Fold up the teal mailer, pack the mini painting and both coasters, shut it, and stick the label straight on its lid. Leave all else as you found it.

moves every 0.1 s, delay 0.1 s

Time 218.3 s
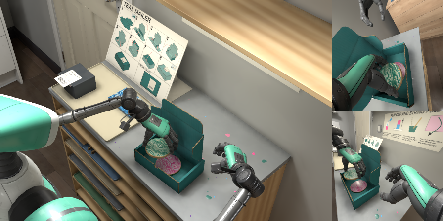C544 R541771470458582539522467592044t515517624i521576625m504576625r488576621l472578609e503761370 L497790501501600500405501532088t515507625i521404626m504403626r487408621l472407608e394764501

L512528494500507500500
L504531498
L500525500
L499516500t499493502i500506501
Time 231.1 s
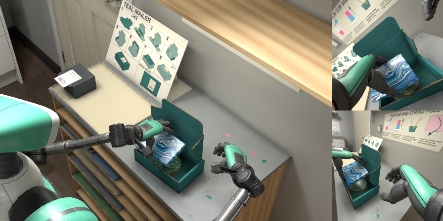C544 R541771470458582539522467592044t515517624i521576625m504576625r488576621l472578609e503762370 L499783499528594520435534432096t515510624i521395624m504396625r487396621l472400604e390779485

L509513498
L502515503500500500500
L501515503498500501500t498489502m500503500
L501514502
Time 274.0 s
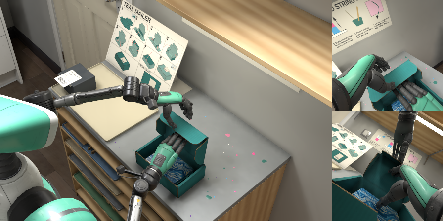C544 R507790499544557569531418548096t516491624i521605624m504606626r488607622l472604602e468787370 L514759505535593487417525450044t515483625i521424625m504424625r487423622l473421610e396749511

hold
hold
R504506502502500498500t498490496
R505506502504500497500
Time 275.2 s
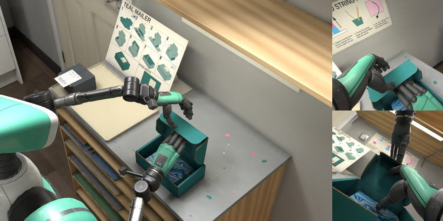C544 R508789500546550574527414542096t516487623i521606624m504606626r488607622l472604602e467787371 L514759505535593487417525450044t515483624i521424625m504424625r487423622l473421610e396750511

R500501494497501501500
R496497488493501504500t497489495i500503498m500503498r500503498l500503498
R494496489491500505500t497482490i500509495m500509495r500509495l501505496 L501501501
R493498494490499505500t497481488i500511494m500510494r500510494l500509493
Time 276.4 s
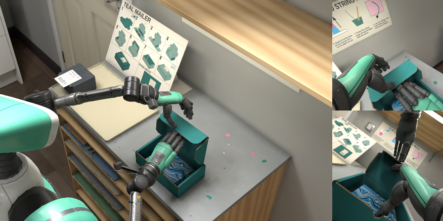C544 R504790496539568561537427558096t514472615i521616618m504618618r488617615l472614595e475784367 L514759506535593487417525450043t515482624i521424625m504424625r487423622l473421610e396749511

R504507503t501519507i500491503m500495501
R505506504t502532509i500483506m500490502 Lt499501500
R507505506502500499500t502528507i500486505m500492502
R506500505t500487495i500508497m500504499
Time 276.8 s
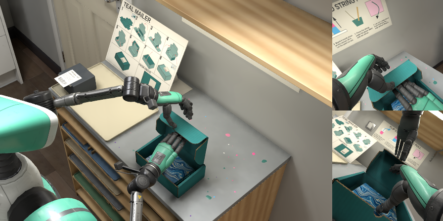C544 R505792496539569561537428559096t515489621i521608621m504613620r488617615l472614595e475784368 L514759506535593487417525450043t515482624i521424625m504424625r487423622l473421610e396749511

R504499504t500477493
R504499503501500499500 Lt499500499
Rt500489496
Rt499490496m500501500
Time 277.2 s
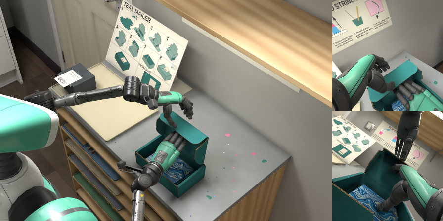C544 R507791498540568562536426557096t516485620i521615618m504616619r488615616l472614595e474784370 L514759506535593487417525450043t515482624i521424625m504424625r487423622l473421610e396749511

Rt499489495r499503499
R501503501t500488495 Lt499502501
R500502500t500491496i500499501m500498502r499500501l500497502
R499499497498500501500t500501502i500493505m500492505r500494504l500492506
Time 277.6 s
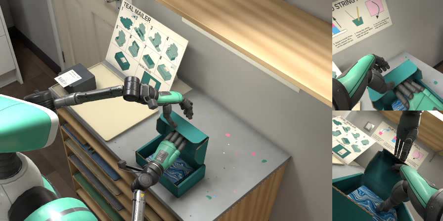C544 R507791499540567562536426557096t516482619i521616618m504617619r488615616l472614595e474784370 L514759506535593487417525450042t515481624i521424625m504424625r487423622l473421610e396749511

R497496495496500503500t500505503i500490506m500488506r500490505l500489508 Lt500503501
R496493494492499506500i500488506m500487504r500488504l500490507
R496492494488499508500t499509504i500488504m500488502r500490502l500494504
R495492493485498509500t500509503i500495502m500497501r500493501
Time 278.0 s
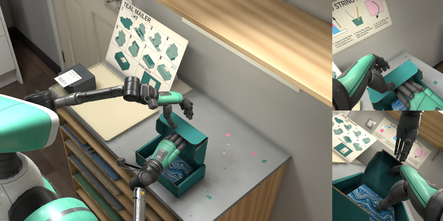C544 R506789496536574557540433562096t515486622i521605624m504604625r488604621l472603603e478783369 L514759506535593487417525450045t515484625i521424625m504424625r487423622l473421610e396749511

R493494492483497510500t500504502i500498501m500496501l500497501e527482506
R491495489482496510500i500498500m500498500e525482506 Lt499499500
R491495487482496510500t500503500e521483507
R490496484482496510500t500511502i500497501
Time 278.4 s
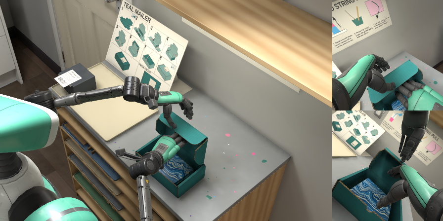C544 R503787492523589539544455577093t515491624i521599626m504599625r488599622l472599605e488776371 L514759506535593487417525450045t515484625i521424625m504424625r487423622l473421610e396749511

R490498481482496510500t500502500i500500499l500506497 Lt499498500
R490501476482496510500t500507501i500496500m500498500l500502499
R490504473482495509500t500497499i500499499m500501500l501497502 Lt499497499
R490505471482495509500i500505498m500501500l501496502
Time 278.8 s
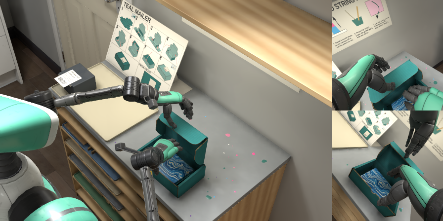C544 R498788482509598516544482588082t515498625i521594628m504598625r488599622l472602603e494771373 L514759506535593487417525450045t515484625i521424625m504424625r487423622l473421610e396749511

R491506471481495509500m500501500l501497502
R491506471481495509500l500499500
R491506473483496509500l499502499
R494503483489497506500
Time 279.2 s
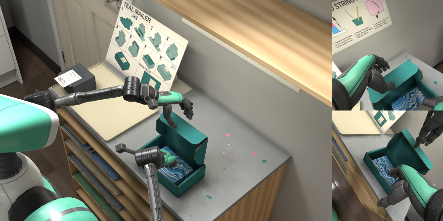C544 R493790469497599490538510592087t515495624i521596627m504599625r488599622l473597606e497768372 L514759506535593487417525450043t515482624i521424625m504424625r487423622l473421610e396749511

R498501493495499502500
hold
hold
Lt499500501
hold
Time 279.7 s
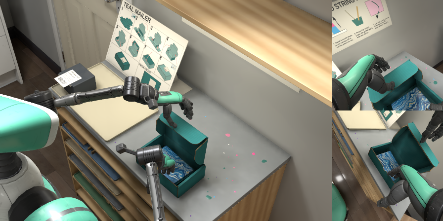C544 R492790466494598483536518592087t515495624i521596627m504599625r488599622l472597606e498767372 L514759506535593487417525450043t515482624i521424625m504424625r487423622l473421610e396749511

R500501501
R500501502
hold
hold
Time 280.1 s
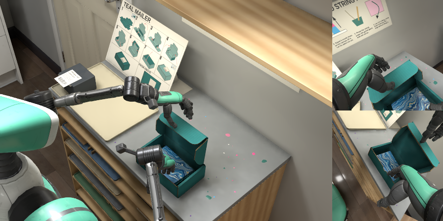C544 R492791466494598483536518592087t515495624i521596627m504599625r488599622l472597606e497768373 L514759506535593487417525450043t515482625i521424625m504424625r487423622l473421610e396749511

hold
Rt505503501i501507497m500501500
Rt531519501i502515494m500509500r499504499 Lt499500499
Rt554548489i504534483m500525496r499512497l497506497
Rt553573469i505541474m500541487r497533487l493514492
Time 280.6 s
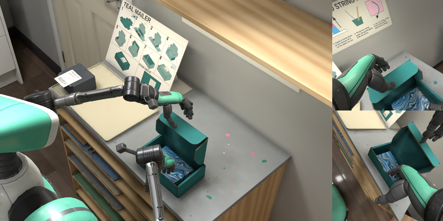C544 R492791466494598483536518592085t533504626i522603625m504604625r487601621l472597606e497768373 L514759506535593487417525450043t515482624i521424625m504424625r487423622l473421610e396749511

Rt521584454i505536472m500542479r496538480l490520486
Rt488567459i503518483r496530481l490522481
Rm500513489l493516484
Rt485514492i500504496m500505495r499506494l497508491
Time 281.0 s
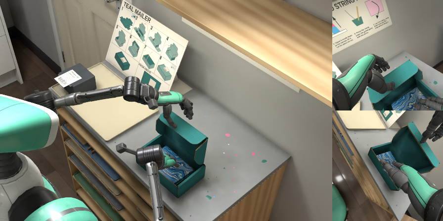C544 R492791466494598483536518592034t567595579i526640601m504649606r483641602l462618592e497768373 L514759506535593487417525450043t515483624i521424625m504424625r487423622l473421610e396749511

Rt493504498m500503497
R502507502l500500499
R506519505i501503496
R507526506 Lt498500501
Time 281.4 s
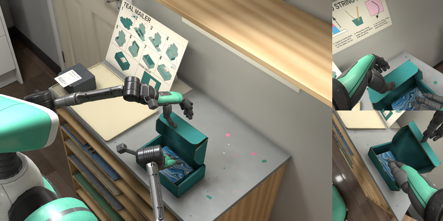C544 R493793467494598483536518592029t555603575i526642599m504653602r483645598l460623585e497768373 L514759506535593487417525450043t515483624i521424625m504424625r487423622l473421610e396749511

R506524506t500501499
R504518504i500502498
R503512503i500503497
R502508501
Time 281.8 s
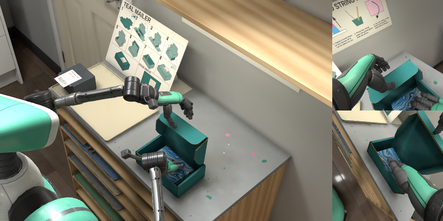C544 R495802469494598483536518592029t556604574i527643598m504653602r483645598l460623585e496769372 L514759506535593487417525450044t515483625i521424625m504424625r487423622l473421610e396749511

R501503501i500502497
R502501502
R503500503 Lt499500499
R504500503i500502498
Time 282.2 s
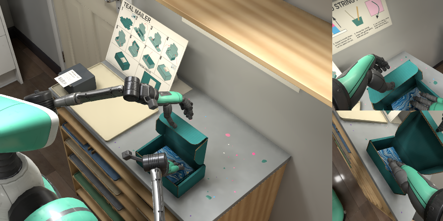C544 R496803469494598483536518592029t555604574i527643597m504653602r483645598l460623585e495770372 L514759506535593487417525450044t515483625i521424625m504424625r487423622l473421610e396749511

R504500503
R504500504m501500500
R503500504
R503500503
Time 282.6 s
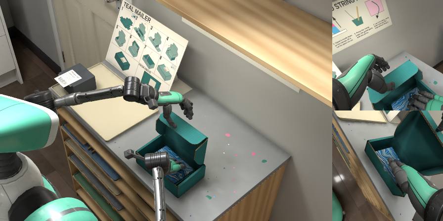C544 R497803471494598483536518592030t555604574i527645595m504654602r483645598l460623585e495769374 L514759506535593487417525450044t515483624i521424625m504424625r487423622l473421610e396749511

Rm500500501 Lt499499500
Ri500499500
hold
Ri500499501m499500500
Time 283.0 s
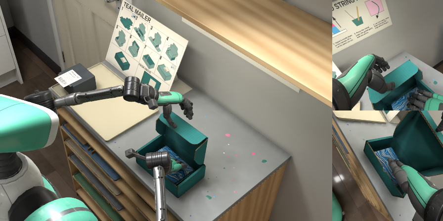C544 R498803471494598483536518592030t555604574i527644596m505654602r483645598l460623585e496769374 L514759506535593487417525450044t515483624i521424625m504424625r487423622l473421610e396749511

Rm499500500
R500502500 Lt498499501
R500503500m500499500
R500504499
R500504500
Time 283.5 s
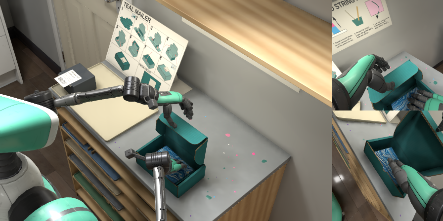C544 R498803471494598484536517592030t555604574i527644596m504654601r483645598l460623585e495769374 L514759506535593487417525450043t515482625i521424625m504424625r487423622l473421610e396749511

R502503501m500499500
R503503503m500500499
R504503503m500499500 Lt499500499
R504503503m499500498
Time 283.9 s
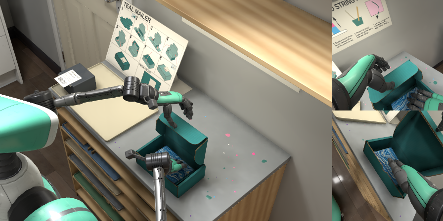C544 R498804472494599485536516592029t555604574i527644597m505653603r483645598l460623585e495770374 L514759506535593487417525450043t515482625i521424625m504424625r487423622l473421610e396749511

R505503504m499501497
R504503503m499501496 Lt499501500
Rm499502495
Rm499502495
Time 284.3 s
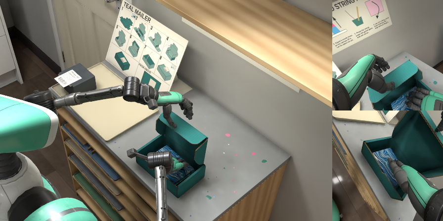C544 R500804473494599485536516592030t555604574i527644597m505654602r483645598l460623585e495769375 L514759506535593487417525450043t515482624i521424625m504424625r487423622l473421610e396749511

Rm499502495
Rm499502496
R501500501m499499499
R502501502m500498504
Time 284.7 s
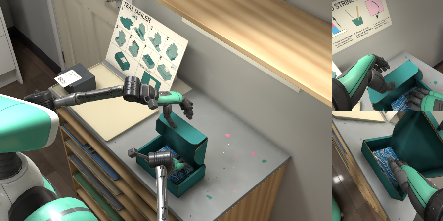C544 R500804473494598484536517592031t555604574i527644597m504656595r483645598l460623585e495769375 L514759506535593487417525450044t515483624i521424625m504424625r487423622l473421610e396749511

R502501502m500498505 L501502500r500501500l500501500
R502501502m501498505 L502505499500498500500t499499500
R500495500 L503507498500497500500
R496483495 L504508498500497499500t499499500
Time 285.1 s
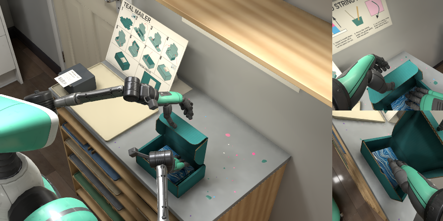C544 R500804474494599484536517592031t555604574i527644597m504656598r483645598l460623585e495769376 L514760506535593487417525449044t514483624i521424625m504424625r487423622l473422610e397750510

R491475482502498500500m500497505 L504508499500497499500t501495500i500505500m500505500r500505500l500503500
R487475464505496499500m500499502 L503507498
R490482452507494498500e506493443 L502506498i500502500m500501500l500504500
R502488449507492498500 L501506498501500499500t502482496i500509498m500504499
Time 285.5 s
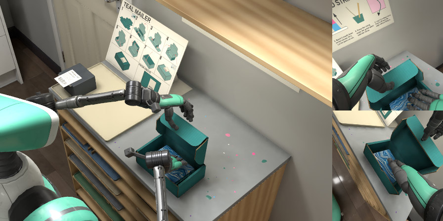C544 R497796467495599487534514593029t555604574i527644597m505653602r483645598l460623585e497768369 L516762506536592488419525446038t514481624i521427626m504427625r487427622l473424610e397751509

R517492450508491498500 L500507499t504470491i500515496m500507498
R528496452508491498500 L499507498501500499500t503474492r500505500l500505500
R536493460508491498500 L496508496501500499500t501490497i500506499m500504499e493502502
R543486473508491499500 L492510493t498507503i499500500m500499500
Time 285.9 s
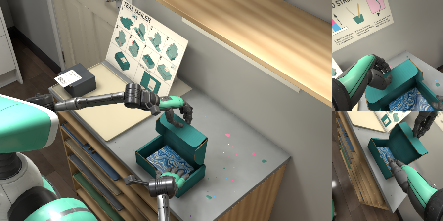C544 R502792447500600499523501597029t555604574i527644597m505653602r483645598l460623585e498760341 L516763505538592489420527447007t518456618i521436624m504433624r487429622l473427610e396752509

R549479486508491499500 L490511492t497517507i500497501m500497501
R552476493508492499500 L490513492500500501500t497521507i500495501m500496501
R542480496506494500500 L489515491501500500500t496516507i500500501m500502501l499501500
R522490498503497500500 L487518489503500498500r500501500l499502500
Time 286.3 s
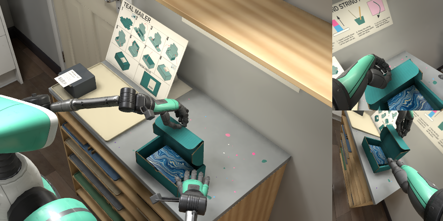C544 R521785440501599511510489599029t555604574i527644597m505653602r483645598l460623585e500748330 L512764502540591490420529447006t520454617i521434624m504431624r487433622l473431610e393753510

L486521486504500497500t495510505i500504500r500499500l500500499
L485519485505500496500m500502500r500505500l500505500
L484518485506500495500t497501501r500504500l500504500
L485519487506500494500t497503501i500502500m499500500r500502500l500501500
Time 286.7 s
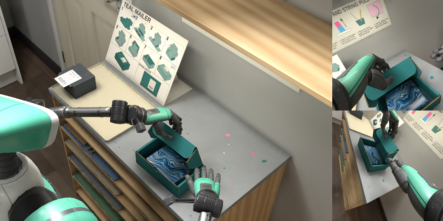C544 R527782439501599514507486599029t555604574i527644597m505653602r483645598l460623585e500747330 L506769497544590495422536449018t518466622i521433625m504434625r487434622l473432609e386758509

L487521488506500493500t497506501i499500500m500499500r500496500l500496500
L487522488506501493500t497506501i500499500l500495500
L490518490505501495500t497505501m500499500
L495510495503500497500t497503501
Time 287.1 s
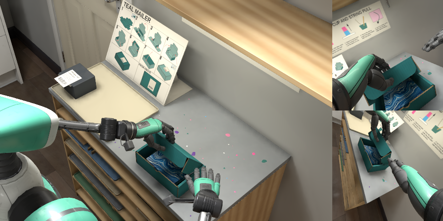C544 R527782439501599514508486599029t555604574i527644597m505653602r483645598l460623585e500747330 L501776491553585503426547452024t517472624i521432625m504433625r487434622l472432609e377764506

hold
Lt497501500
L501502501t496500500i500501500
L499505499501500499500t496501500i499500500m500499500r500499500l500499500
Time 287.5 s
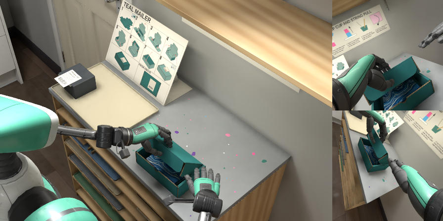C544 R527782439501599513508487599029t555604574i527644597m505653602r483645598l460623585e500747330 L500778490555584505427550454027t516475625i521432625m504433625r487433622l472430609e375766505

L497511497502500498500t496500500
L495515495504499498500e493506495
L496516495505498498500i501501500
L496515494506498500500t498498500
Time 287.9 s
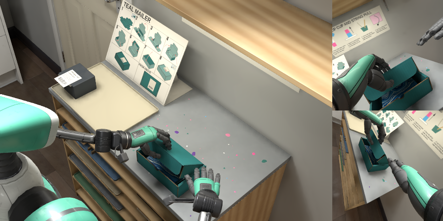C544 R527782439501599513508487599029t555604574i527644597m505653602r483645598l460623585e500747330 L499781489556582508428553455030t514476625i520431626m504431625r487432622l472430609e374767503

L497514495506497501500m500502500
L498513495506497503500t499496499i500502500
L498512495506496504500t499494499
L498509496503497505500t500500499i500496500m501496500r500494500l500494500
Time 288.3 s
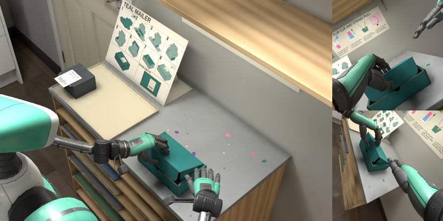C544 R527782439501599513508487599029t555604574i527644597m505653602r483645598l460623585e500747330 L497786487555582516430556456032t514478625i521432626m504431625r487432622l473430609e373771500

L498505496498498507500t500508499i500488500m501489500r500489500l500489500
L498501497495499508500t501512499i500485499m501486499r500488500
L499499497494500508500t501509500i500487499l500493500
L499498497494500508500t501504500i500495499m500497499
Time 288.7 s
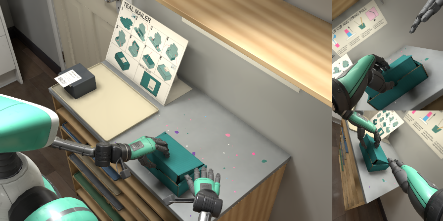C544 R527782439501599513508487599029t555604574i527644597m505653602r483645598l460623585e500747330 L496789486547586518427550454046t514483624i521422626m505421625r487422622l472420610e376771499

L498498497494500508500i500501500m499501500
L498498497494499508500t501500500i500504500m499503500
L498500497494499508500i500503501m499504501
L498500497495500506500m500505500
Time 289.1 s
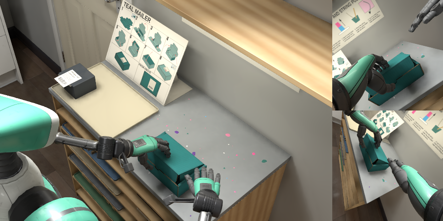C544 R527782439501599513508487599029t555604574i527644597m505653602r483645598l460623585e500747330 L495788485537592510422537450055t514487624i521418625m504416625r487418622l472417610e379770500

Li500502500m500506500
L499500499499500501500i500501500m500506500
Lm500506500
Lm500506499
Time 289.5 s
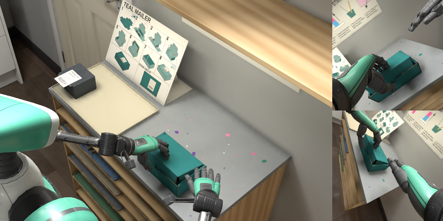C544 R527782439501599513508487599029t555604574i527644597m505653602r483645598l460623585e500747330 L494788484532594506420531448053t515487624i521420625m504417626r487419622l472417610e381769500

L499503500m501506499
L498507500500501501500m501506499
L498511500500502501500
L498512500500502500500
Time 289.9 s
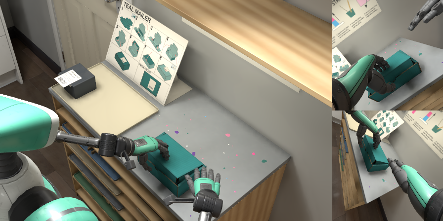C544 R527782439501599513508487599029t555604574i527644597m505653602r483645598l460623585e500747330 L494789484532595507420530448052t515487624i521420625m504420625r487419622l472417610e381770500

L498511500
L498511500500501500500e496499501
L498510499m499502499
L499508499
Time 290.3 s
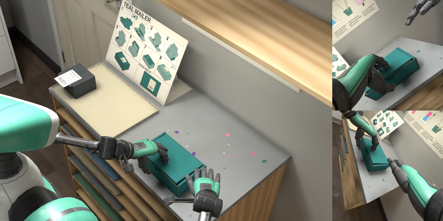C544 R527782439501599513508487599029t555604574i527644597m505653602r483645598l460623585e500747330 L493794484532595506419531450051t515487624i521420625m505422625r487419622l472417610e379770500

L499503499m499500500
L500497500
L501486501
L503473502m500499500
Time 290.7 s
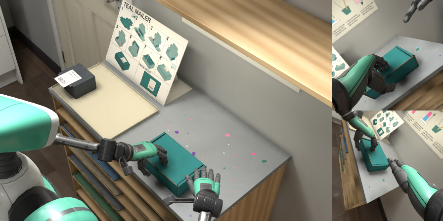C544 R527782439501599513508487599029t555604574i527644597m505653602r483645598l460623585e500747330 L493796483532595506419530451051t515487624i521420625m504422625r487419622l472417610e378770500

R500499500 L504461503m500498500
L505452505
L505458504e516487509
L503477502
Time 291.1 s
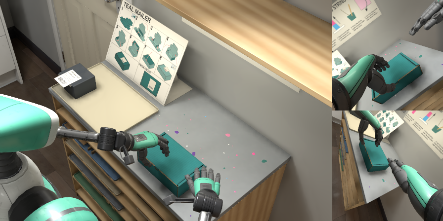C544 R527782439501599513508487599029t555604574i527644597m505653602r483645598l460623585e500747330 L494781485532595506419531450052t515487624i521420625m504421625r487419622l472417610e382767503

hold
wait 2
Lt500501500i500499500m500499500
Lt500506501i500492501m501495501r500506498l500501500
Lt500515501i501483501m501487501r501524488l502517498
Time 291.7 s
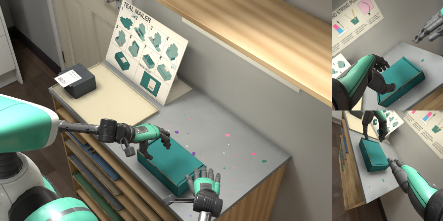C544 R527782439501599513508487599029t555604574i527644597m505653602r483645598l460623585e500747330 L495776485532595506419530450052t515487624i521420625m504420625r487419622l472417610e385765504

Lt500521500i502481500m502479501r502540465l506538483
Lt500519498i502483498m502479500r502532455l506542462
Lm502486499r502516458l503525457
Lr501503477l500507469
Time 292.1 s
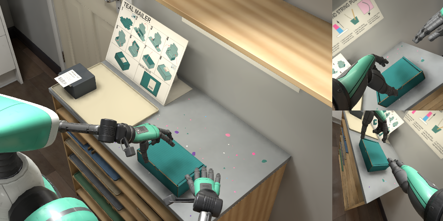C544 R527782439501599513508487599029t555604574i527644597m505653602r483645598l460623585e500747330 L495776485532595506419530450093t515507624i523399626m505400626r489457590l478454593e385765504

Ll500498487
Lr500500498l501500495
Rt503498501i500498502 Lr500500499l501500497
Rt519481511i498490510m500494506r500498502l500500501
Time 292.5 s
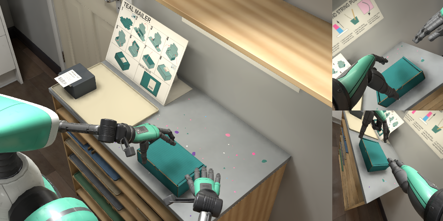C544 R527782439501599513508487599029t555604574i527644597m505653602r483645598l460623585e500747330 L495776485532595506419530450096t515512623i523396625m507394625r490460567l478461562e385765504

Rt522452530i497482517m499479516r502489510l502497504
Rt501424544i495473521m499470519r503476518l505493509
Rt457409541i496474517m500461516r504469520l509487513
Rt441427523r503478512l510485513
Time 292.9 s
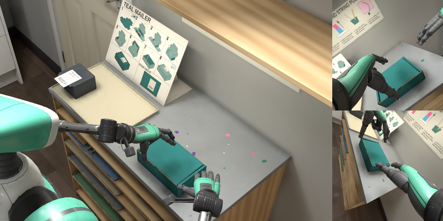C544 R527782439501599513508487599052t577563601i524627613m504634617r484634608l462620589e500747330 L495776485532595506419530450096t515512623i523396625m507394625r490460566l479461560e385765504

Rt457458505i499489505m500484503r502484507l507489509
Rt482480497
Rt491492497l501497502
Rl501500500
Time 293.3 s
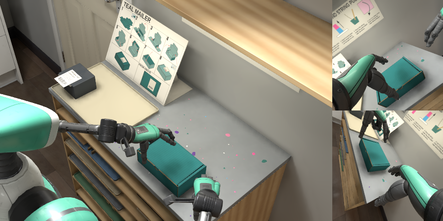C544 R527782439501599513508487599096t522492624i521607624m504607625r487608621l471604602e500747330 L495776485532595506419530450096t515512623i523396625m507394625r490460566l479461560e385765504

hold
Rt498499500
hold
hold
